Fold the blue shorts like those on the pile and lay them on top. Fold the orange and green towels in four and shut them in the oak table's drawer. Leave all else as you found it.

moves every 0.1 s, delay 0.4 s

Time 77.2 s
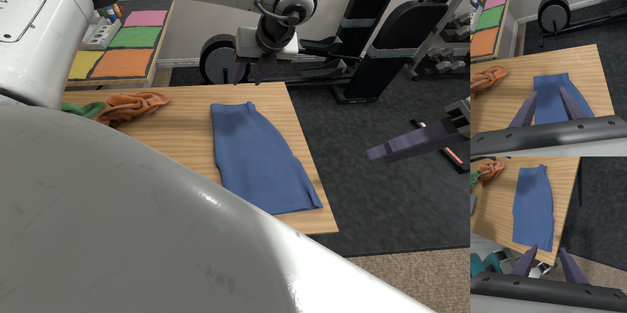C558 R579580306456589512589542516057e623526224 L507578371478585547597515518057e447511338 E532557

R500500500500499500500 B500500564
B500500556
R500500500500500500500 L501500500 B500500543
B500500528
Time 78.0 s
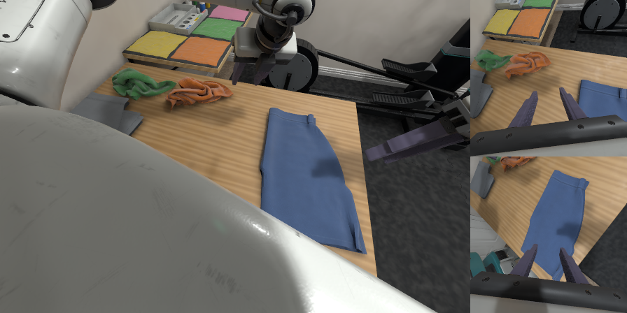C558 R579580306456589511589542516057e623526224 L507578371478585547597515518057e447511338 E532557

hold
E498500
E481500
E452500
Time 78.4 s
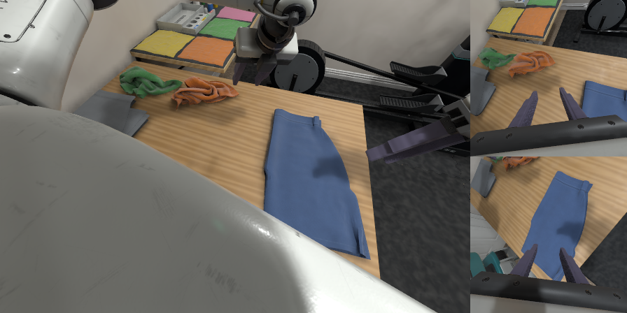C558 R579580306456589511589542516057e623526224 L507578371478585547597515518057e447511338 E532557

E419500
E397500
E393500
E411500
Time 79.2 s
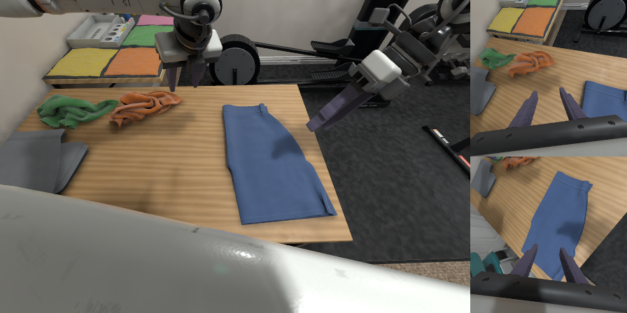C558 R545580331455589493576542550057e617526273 L454578363461585535582515555057e412511309 E508557

hold
hold
hold
R501500501501499500500 L502500499499503500500
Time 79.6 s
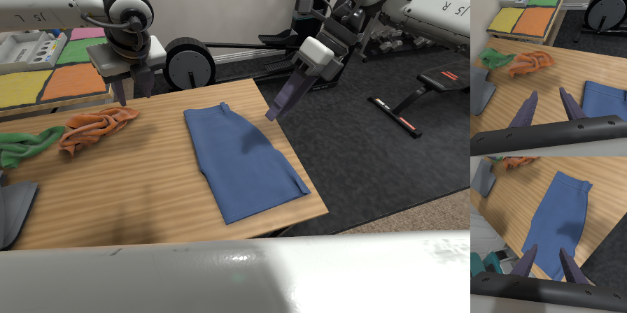C558 R526580338457589485565542564057e608526295 L430578352455585527570515570057e399511290 E497557

R502500503502497501500 L504500498497506500503
R503500504502495501500 L507500498496508500500
R503500505503493501503 L509501497495511500500
R503501506504492501500 L510502496494514500500
R503501506504492501504 L510502495493515500500
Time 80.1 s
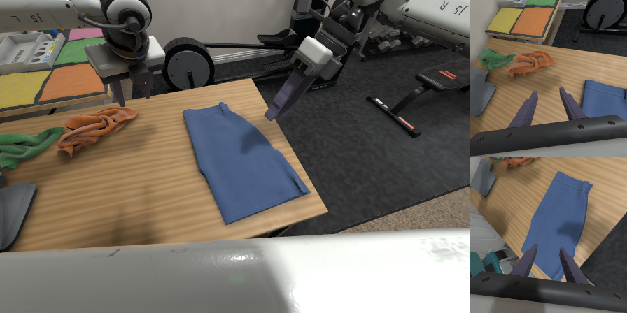C558 R526580338457589485564541565057e608526296 L430578351456586527572516568057e399511290 E497557

R503501507504492502500 L511502495492515500500
R503501507504491502500 L511502495492515500503
R503502506504491502500 L512503495493515500500
R502503505504492501500 L511504495493515500500
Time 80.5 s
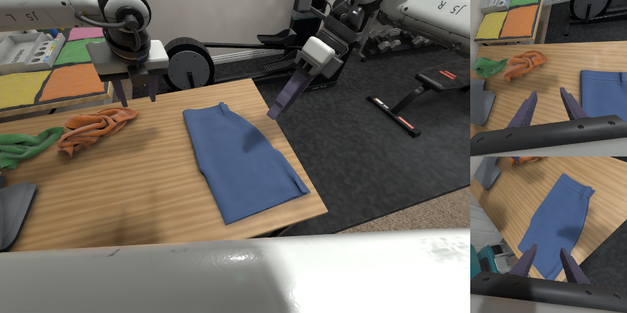C558 R527580341457589485554539574061e607527296 L434578350461588527584522549060e398511290 E497557

R502503505504492501503 L512504495493515500500
R502503505504491502500 L512504495493515500500
R502503505505491502500 L512504495493515500500
R501503505505492502500 L512504495493515500503
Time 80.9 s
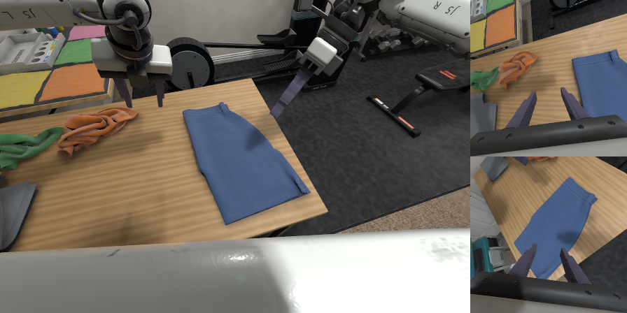C558 R528581343457589484544536582061e606528297 L439579348466591526592526529063e399511290 E497557

R501504504504492501500 L511505495493515500500
R501505504504491501503 L511506495492515500504
R501505504504491502500 L512507494492515500500
R501506504504491502500 L512506494493515500500
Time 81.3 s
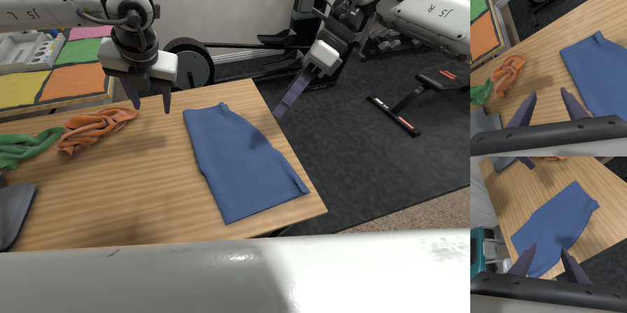C558 R529583346456589485531530590064e605530297 L445581345472593522596528502063e399512291 E497557

R501506503504492501500 L512506495493515500500
R500506503504492501500 L511507495493515500503
R500506503505491502500 L511508494493515500500e507501504
R500507503505491502504 L512508494493515500500
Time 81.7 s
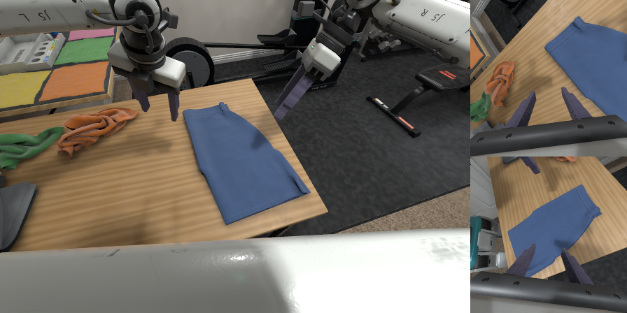C558 R530585347456589484519526595067e605531298 L449584343476595518594527479067e401513292 E497557

R501507503504492502500 L512508495493515500500
R500508502504492501505 L512509494493515500500
R500509502504491501500 L511509494493515500500
R500509502504491502505 L512510494493515500503
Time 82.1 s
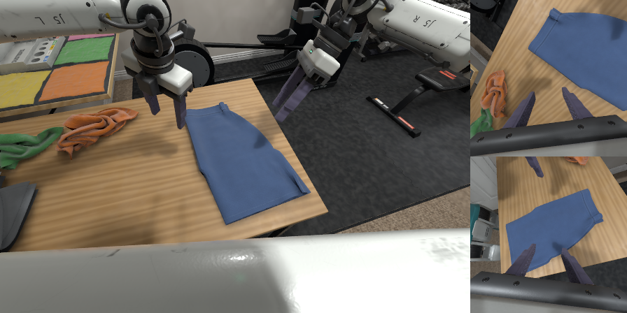C558 R530587349456589485504519598067e604533299 L455587340480597512585524453070e404514294 E497557

R500509502504492502500 L512511495493515501500
R500509501504492501500 L512511494493515501505
R500510501504491501500 L511511494492515500500
R499511501504491502500 L511511494492515500500
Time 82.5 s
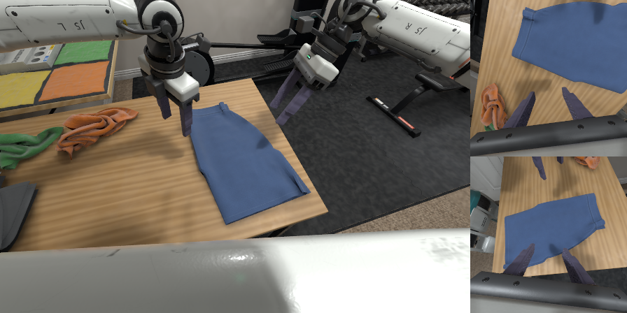C558 R530591350456589484492514599073e603534299 L459590338482598507574518435070e407516296 E497557

R499511501505492502500 L511512494493515500500
R500512501505492502503 L512514494493515500500
R500515500504492501500 L512516494494513500500
R497521500503494501500 L513521494495511500500
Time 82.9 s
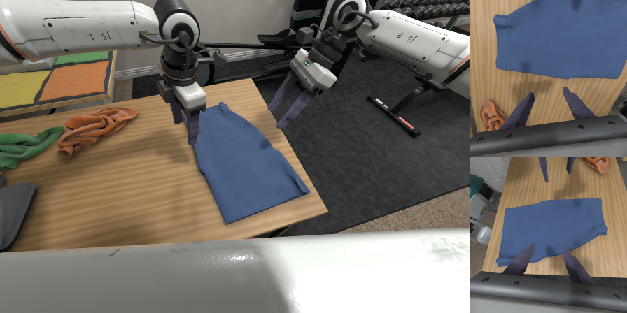C558 R530595350456588484479508597073e602537299 L464595336482598500556510418075e411519299 E497557

R492532498501496501500 L513532495497507500500
R488540496e492514502 L511540496
R487539496 L509539497
R489531497 L507532497
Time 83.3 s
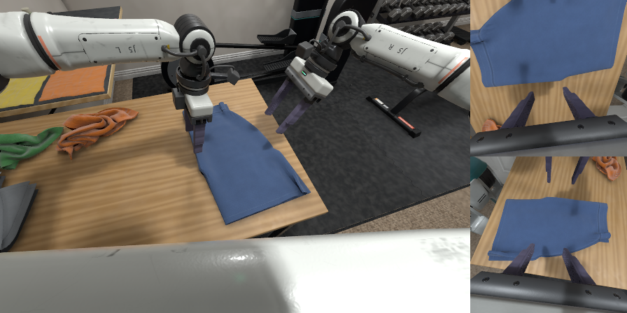C558 R529602350456588484467500594076e602541299 L470603333480598493536501407075e419524302 E497557

R492523497 L505523497
R494516498 L504516499
R497511500 L502511500
R499509500 L501509500
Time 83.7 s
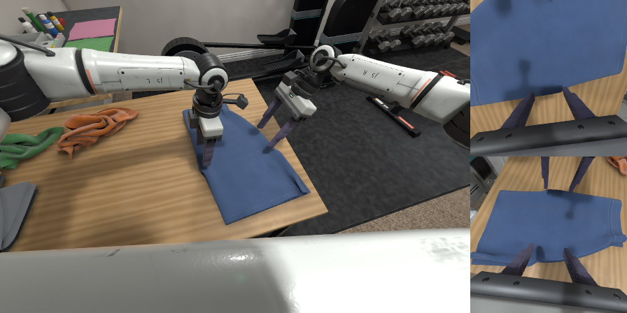C558 R524618349456588483465500594076e598547300 L474619331480598492534500406075e423533303 E497557

R500509500 L500508500
R500508500 L500508500
R500508500 L500508500
R500508500 L500508500
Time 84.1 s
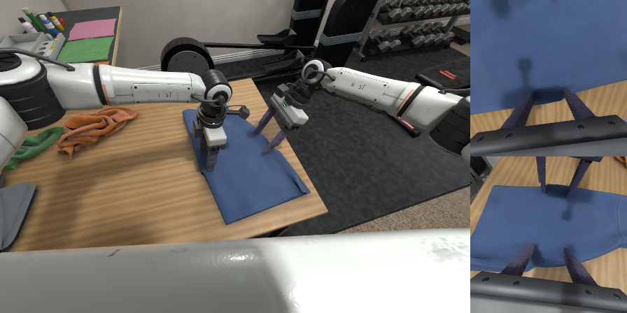C558 R522624348456588483465500594076e596550300 L476625331480598493534500406075e425536303 E497557

L500505500
L500503500500500500503
hold
hold
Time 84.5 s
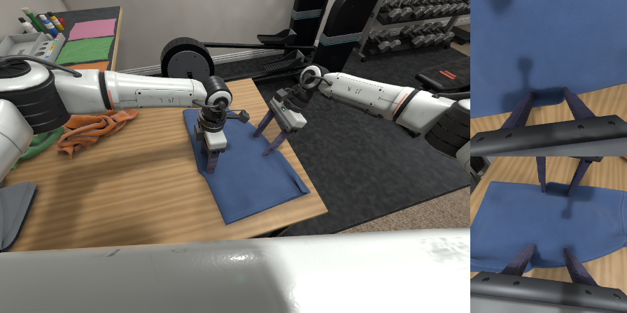C558 R522627348456588483465500594076e595551300 L475628331480598493534500406075e425538303 E497557

L500503500500500500503
L500503500500500500503
hold
hold
R501502500500500500490 L500502500500500500490
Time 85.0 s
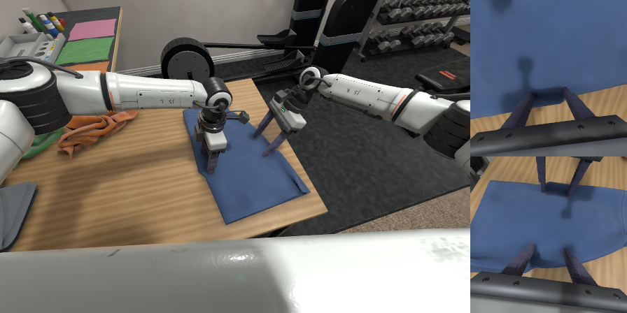C558 R522628348456588484465500594076e595552300 L475628331480598493534500406075e426538303 E497557

R501502500500500500490 L500502500500500500490
R500502499500500500490 L500503500500500500490
hold
R500502500500500499495
R501502500500500499503
R501502500500500500493 L500503500500500500493
R501502500500501500490
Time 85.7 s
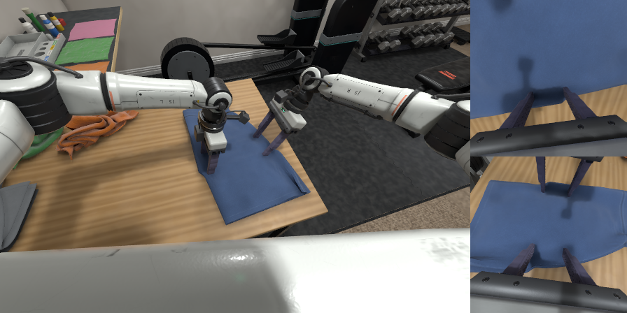C558 R522628348456588484465500594067e596552300 L475628331480598493534500406068e426538303 E497557

R501502500500501500490
L500502499500500500504
R501502500499500500503
L500503500
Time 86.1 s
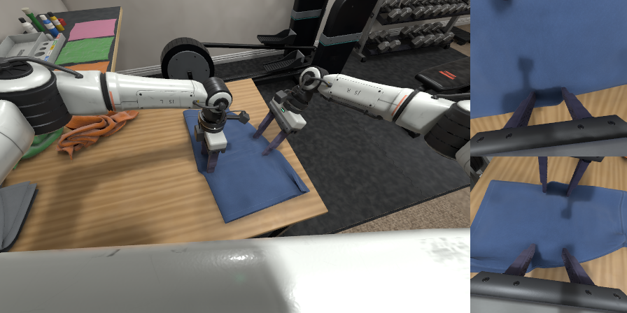C558 R522628348456588484466499594068e596552300 L475628331480598493534500406068e426538303 E497557

R500502500500500499500
hold
R501502500
hold
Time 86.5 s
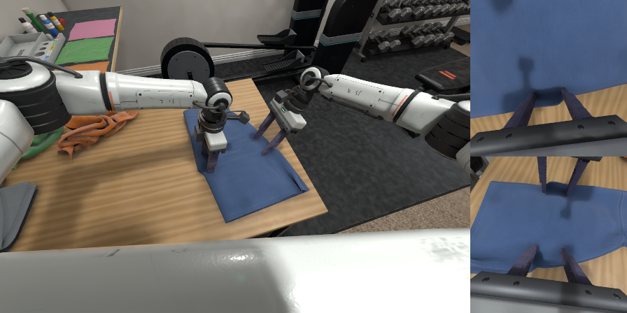C558 R522628348455588484466500594063e596552300 L476628331480598493534500406068e425538303 E497557

R501502500500500500490 L499502500500500500490
R501502500500500500490 L499502500500500500490
R501502500500500500490
hold
hold
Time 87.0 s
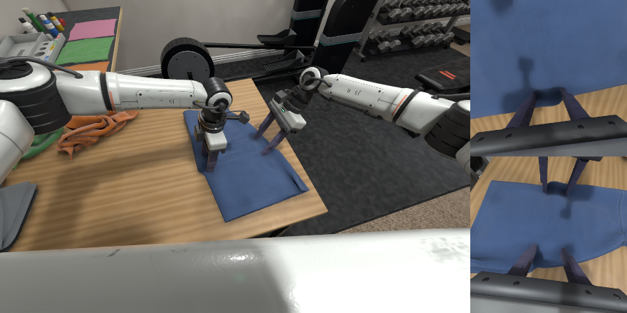C558 R522628348456588484466500594063e596552300 L476628331480598493534500406063e425538303 E497557

L500503500500500500503
R500502500500500499494 L500503500500500500494
hold
hold
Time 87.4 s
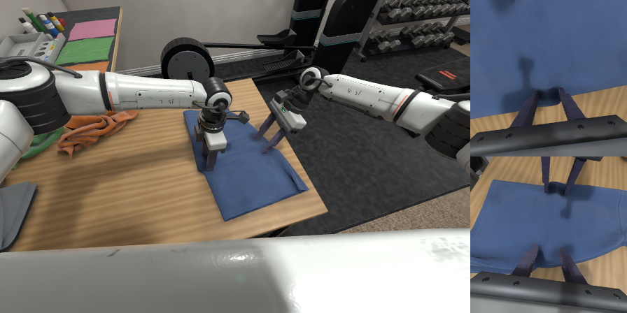C558 R522628348456588484466500594053e596552300 L475628331480598493534500406053e425538303 E497557

L499503500499500500490
L499503500499500500490
hold
hold
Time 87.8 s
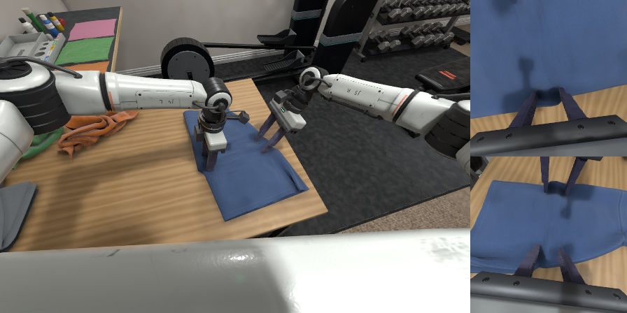C558 R522628348456588484466500594048e596551300 L476628331480598493534501406056e425538303 E497557

R501502500500500500492 L500503499500500500494
hold
hold
hold
hold
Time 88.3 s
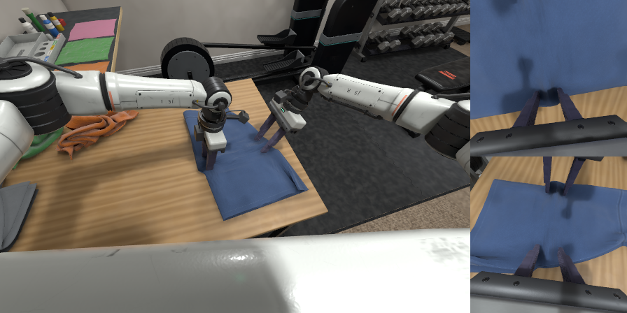C558 R522628348456588484466500594048e596551300 L475628331481598493534500406047e425538303 E497557

hold
R501502500499500500493 L499503500500500500491
hold
hold
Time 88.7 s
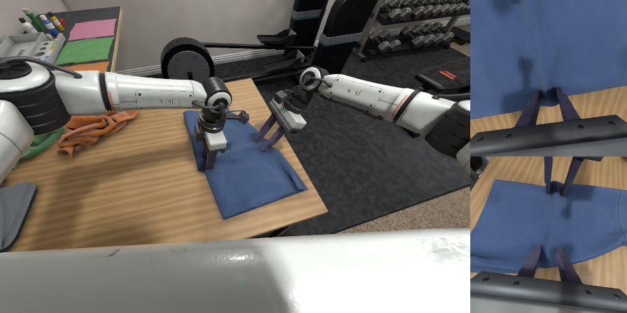C558 R522628348456588484466499594040e596552300 L476628331481598493534500406041e425538303 E497557

hold
R500502500500500499492 L499502500499500501493
hold
hold
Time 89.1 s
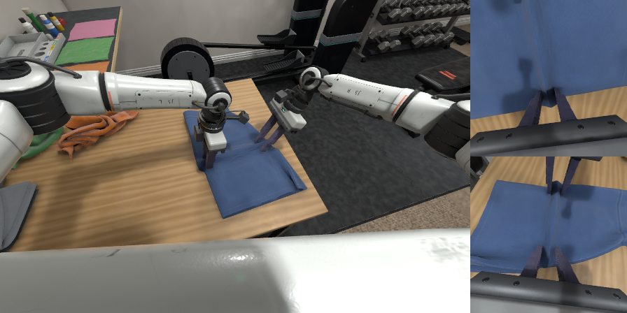C558 R522628348456588484466500594034e596552300 L476628331481598493534500406033e425538303 E497557

R501502499500500500500 L499503499500500500500
R501503500500500500493 L499503499500500500492
hold
hold
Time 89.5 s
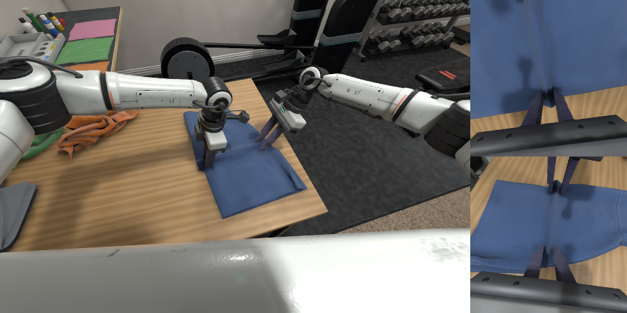C558 R522628348456588484466500594026e595551300 L475628331480598493534500406027e425538303 E497557

hold
R501502499500500500492 L500503499500500500492
hold
hold
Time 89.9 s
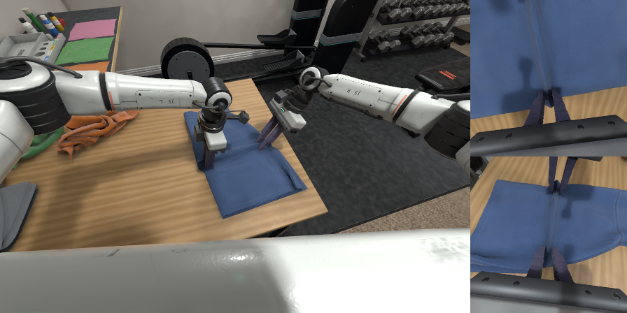C558 R522628349456588484466500594020e596552300 L475628331480598493534500406020e425538303 E497557

R501503500499500499500
R501503499499500499495 L499503499499500500495
hold
hold
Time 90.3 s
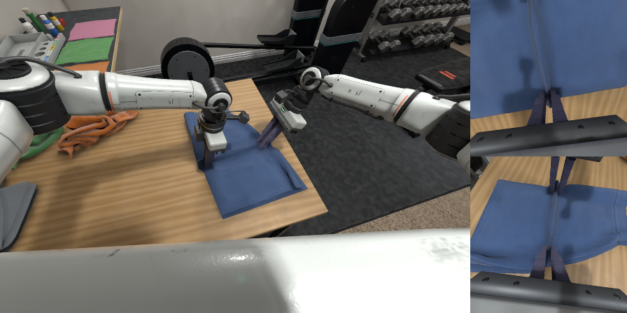C558 R522627348455588485466499594013e596552300 L476628331481598494534501406013e425538303 E497557

hold
R501503500 L499503500500499500495
L499503500500499500495
L499502500499500500500
hold
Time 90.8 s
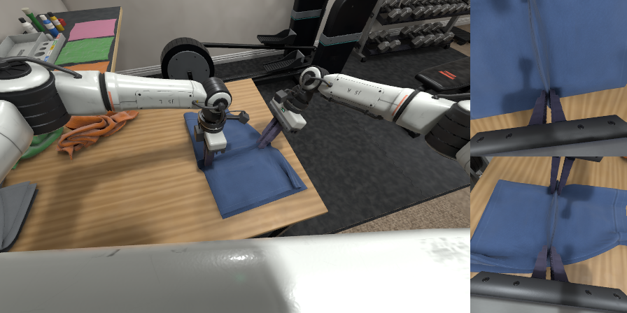C558 R522627348456588484466500594009e596552300 L476628331481598493534500406010e425538303 E497557

hold
hold
hold
hold
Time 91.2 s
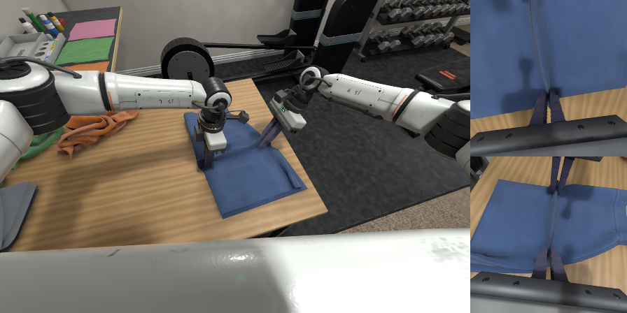C558 R522627348456588484465500594009e596552300 L476628331481598493534500406008e425538303 E497557

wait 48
R501499500 L499499499
R501494500 L499494499
R501488500 L499487500
R501482500 L499482500
R500480500 L499480499
R500480500 L500480499
R501480500 L500480500
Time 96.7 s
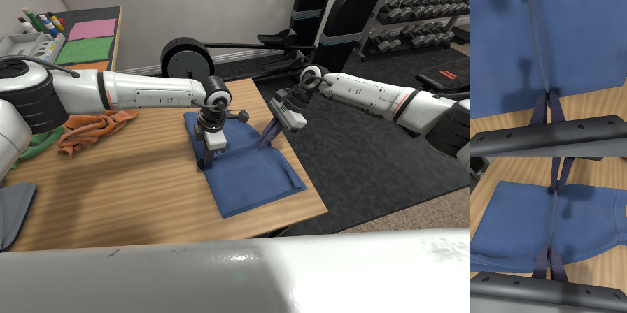C558 R522626348456588484466500594008e596551300 L475627331481598493534500406008e425538303 E497557

R501480500 L499481500
R500480500 L499481500
R500481500 L499481500
R501484501 L500484500e501487500
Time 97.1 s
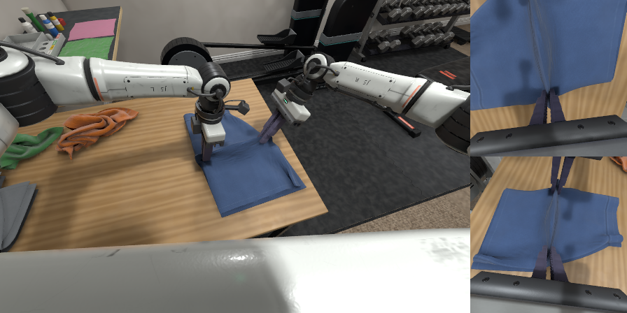C558 R522618348456588484466500594008e598547300 L475619331481598493534500406008e423533303 E497557

R501489500 L500489499e501490500
R500494500 L499495499
hold
hold
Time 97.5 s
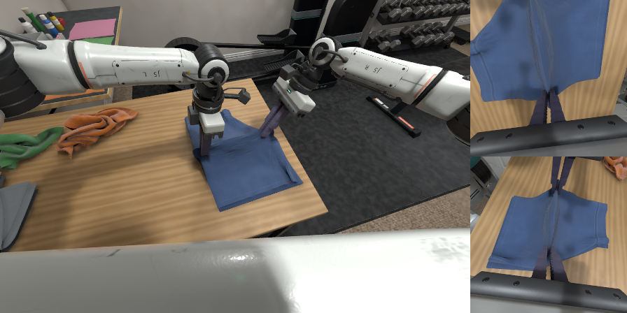C558 R523610348456588484466500594008e599544300 L475611331481598493534500406008e422529303 E497557

L500500500
hold
hold
R501495500 L500495499
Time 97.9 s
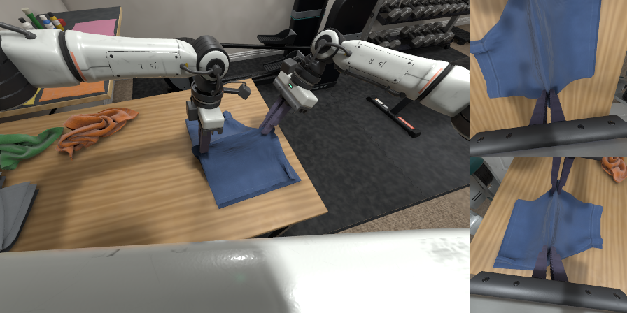C558 R522607348456588484466500594008e599543300 L475608331481598493534500406008e422527303 E497557

R501489499 L500489499
R501482499 L500482498
R501477498 L500477498
R501472498 L500472498
R501470497 L501470497
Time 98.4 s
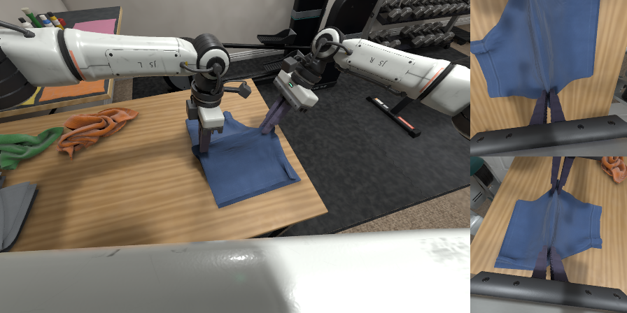C558 R523605348456588484465500594008e599542300 L475606330481598493534500406008e422526302 E497557

R501469497 L501469496
R501468498 L500468497
R501468498 L500468497
R501468497 L500468497
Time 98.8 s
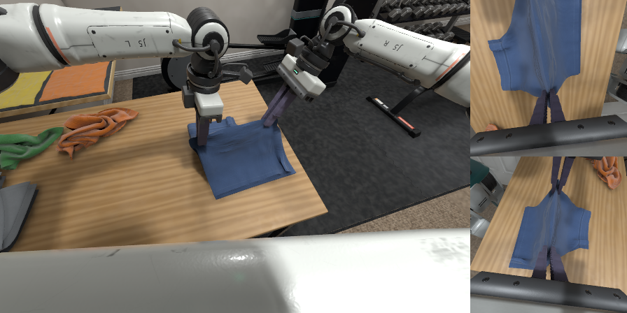C558 R523594347456588484466500594008e601537300 L476594330481598493534500406008e421520302 E497557

R501468497 L500469497500500501500
R502468497e500483500 L501468497e504479495
R502468497e499482500 L501468497e505473493
R501468498 L501468497e505471491
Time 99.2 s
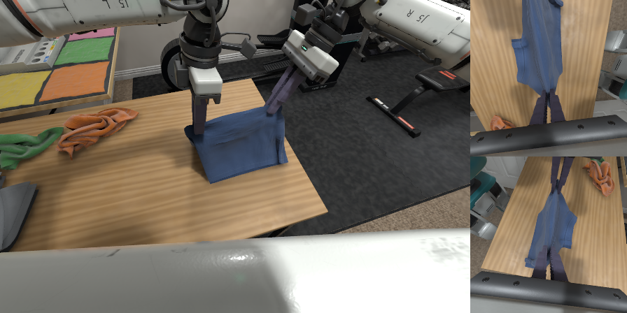C558 R523581346456588484466500594008e601533300 L476582328481598493534500406008e421515301 E497557

R501469497 L500469497e506472490
R501469497 L500469497e506473489
R501472498 L500472498e506476489
R501477498 L500477498e505482492
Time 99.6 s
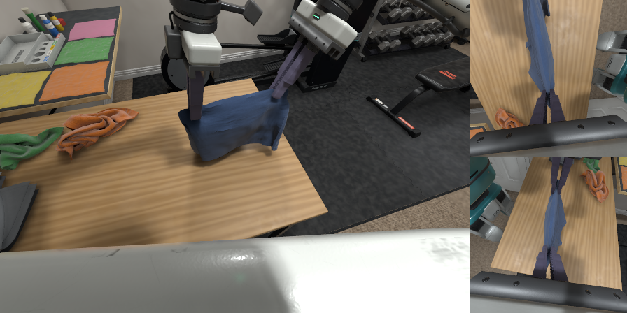C558 R524566345456588484466500594008e601525300 L476567327481598493534500406008e422503298 E497557

R501484499 L500484499e504490495
R500488500 L500489499
R500494500 L500494499
hold
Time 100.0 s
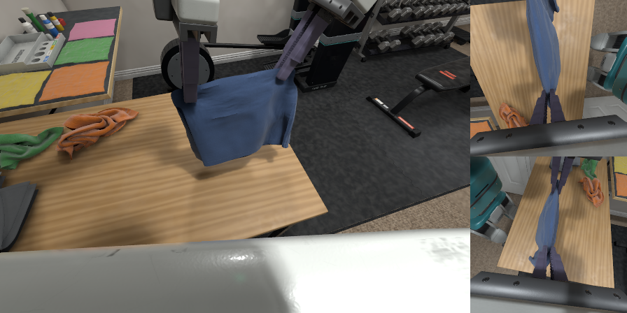C558 R524554344456588484466500594008e599519300 L477555326481598493534500406008e425493293 E497557

hold
hold
B499500500
B491500500
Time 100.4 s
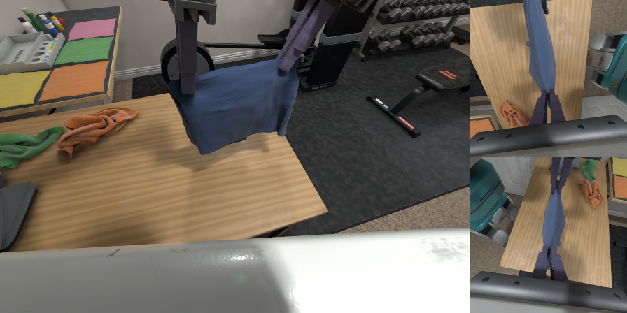C558 R524550343456588484466500594008e599518300 L477551326481598493534500406008e425491292 E497557

B477500500
R501498497 B461500500
B450500500
B443500501
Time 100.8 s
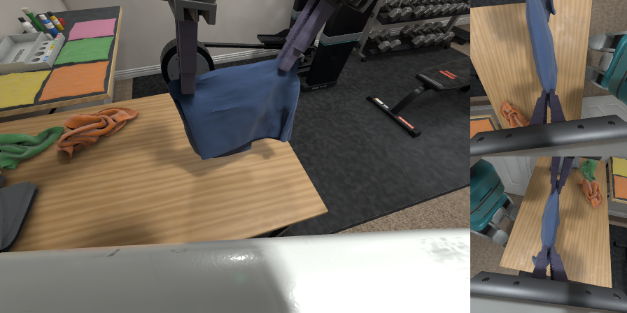C558 R524551343456588484466500594008e599518300 L477551326481598493534500406008e425491292 E497557

B442500501
B446500501
B454500500
B466500500
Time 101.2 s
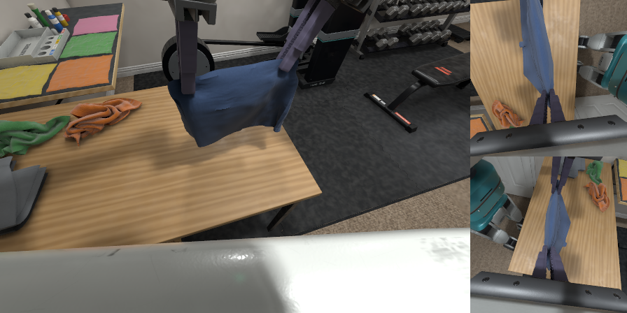C558 R524550343456588484465500594008e598518304 L477551326480598493534500406008e425491296 E497557

B481500500
B495500502
B501500509
B502500519
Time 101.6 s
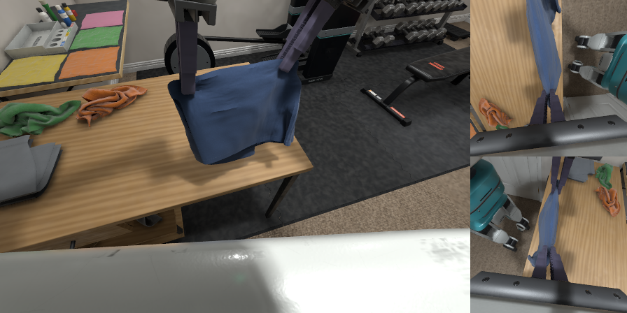C558 R524550343456588484466500594008e599518301 L477551326481598494534501406008e425491293 E497557

B501500530
R499499499 L498499498 B500500540
B499500550
R499500501 B499500558
